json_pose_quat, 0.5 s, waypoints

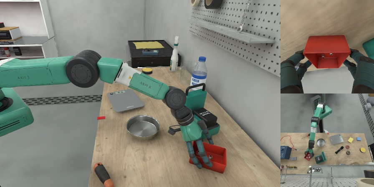R 551 -644 33, 20 -53 -82, 94 35 0, 92, tips 18 -55 146, 18 53 147, -18 53 147, -18 -53 147. Camera 55 -778 539, 63 60 -49, 69 -72 1
{"arm": {"position": [0.551, -0.644, 0.033], "rotation": [0.245, 0.542, 0.785, -0.171], "gripper": 0.092, "thumb": [0.018, -0.055, 0.146], "index": [0.018, 0.053, 0.147], "middle": [-0.018, 0.053, 0.147], "ring": [-0.018, -0.053, 0.147]}}

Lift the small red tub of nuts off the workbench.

{"arm": {"position": [0.552, -0.648, 0.028], "rotation": [0.247, 0.542, 0.785, -0.171], "gripper": 0.067, "thumb": [0.018, -0.044, 0.146], "index": [0.018, 0.032, 0.146], "middle": [-0.018, 0.033, 0.146], "ring": [-0.018, -0.035, 0.146]}}
